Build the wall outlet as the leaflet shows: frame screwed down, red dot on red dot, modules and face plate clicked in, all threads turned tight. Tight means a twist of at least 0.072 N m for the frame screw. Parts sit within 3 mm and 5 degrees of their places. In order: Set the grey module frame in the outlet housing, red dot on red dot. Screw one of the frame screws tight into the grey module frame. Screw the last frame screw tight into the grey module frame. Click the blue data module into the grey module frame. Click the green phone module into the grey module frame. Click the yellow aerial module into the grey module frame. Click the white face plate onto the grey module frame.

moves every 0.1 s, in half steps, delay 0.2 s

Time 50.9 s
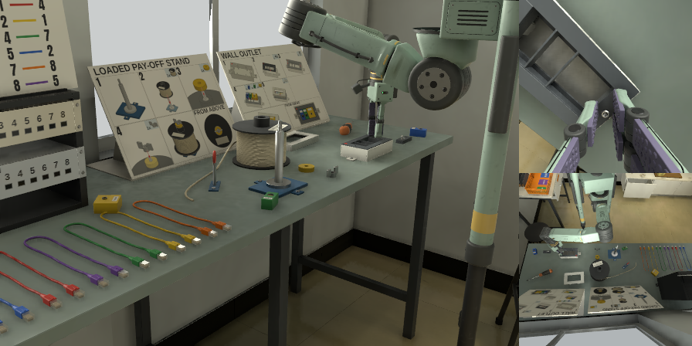C518 R590599670500600500479500598015e527518608

hold
hold
R500502500
R500504500500500500484
R500504500
hold
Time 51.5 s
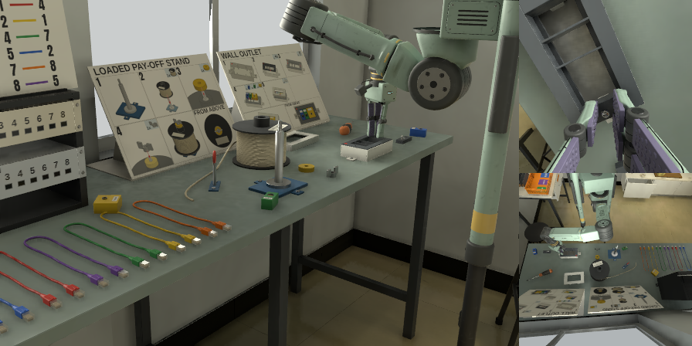C518 R590599669500600500458500591015e528515608

hold
hold
hold
hold
hold
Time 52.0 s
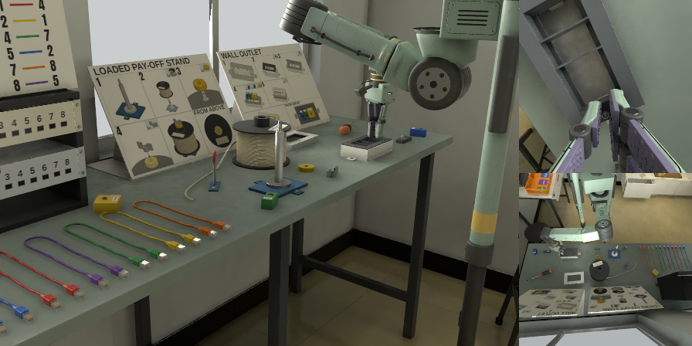C518 R590600669500600500458500591008e528515608

R500502500500508500500
R499502502500544500500
R499504504500584500500
R500504506500604500500
R500506506500612500500
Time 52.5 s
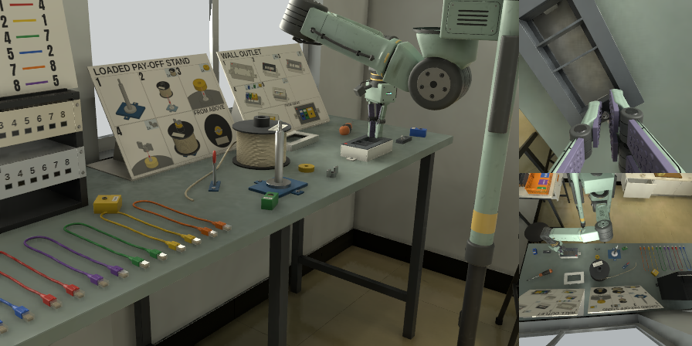C518 R590600669500600500470500595007e528516608

R502506507500612500500
R503506505500610500500
R503506505500610500500
R505506505500612500500
R505506503500612500500
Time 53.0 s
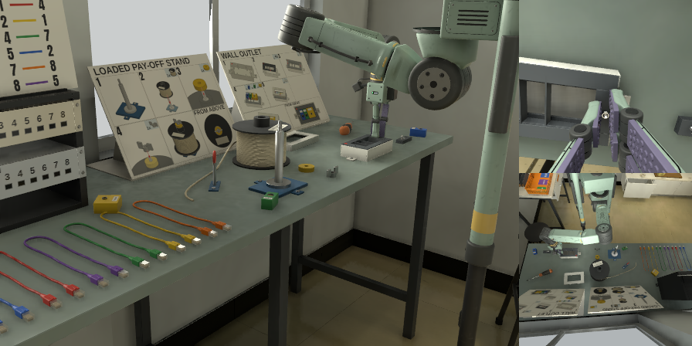C518 R591600671500600500561500579007e526522609

R506506502500610500500
R506508502500612500500e497528505
R506510500500610500500
R506510500500592500500
R504510499501572498500
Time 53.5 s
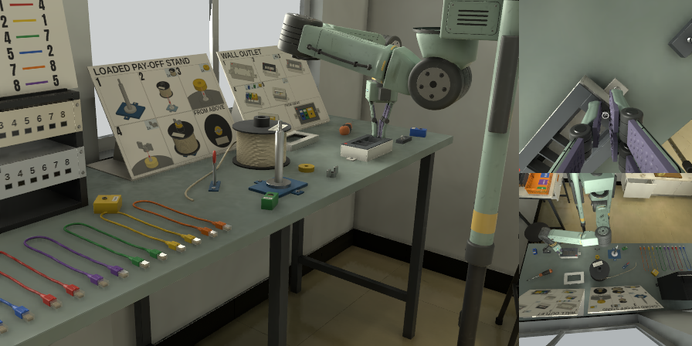C518 R592600671500600500600500492007e526527611

R502510499501566498500
R502510499500564500500
R502510499500562500500
R502510499500560500500
R502510499500562500500
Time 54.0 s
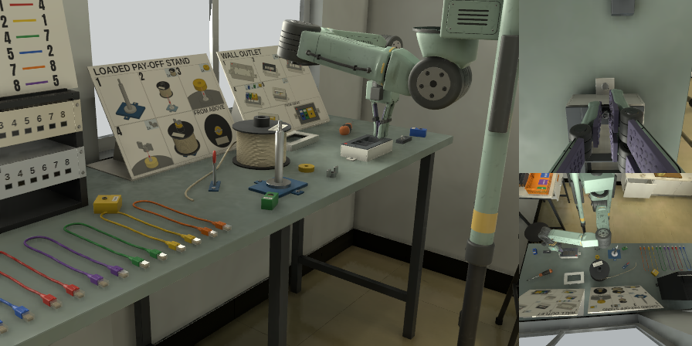C518 R593600671500600500572500430007e526530611

R503510497500564500500
R501510496500562500500
R501510496500562500500
R501510496500562500500
R501510498500562500500
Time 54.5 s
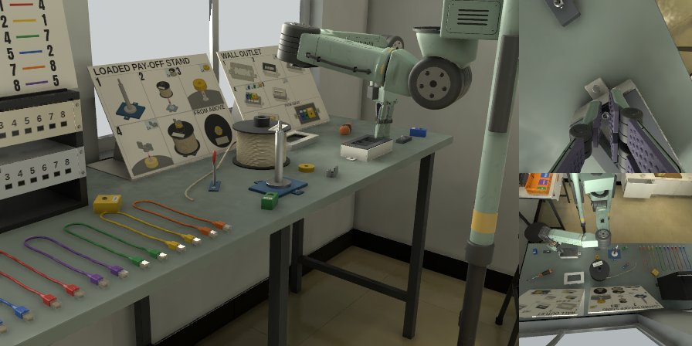C518 R593600670500600500526500403007e525531611

R499510498500562500500
R499510498500564500500
R499510498500564500500
R497510497500562500500
R496510499500562500500
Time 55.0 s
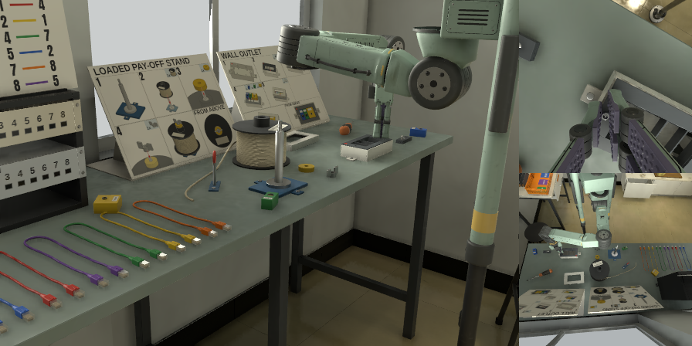C518 R593600669500600500472500404007e525532611

R496510499500562500500
R496510501500562500500e495518497
R496510501500564500500
R496510501500562500500
R496510501500562500500
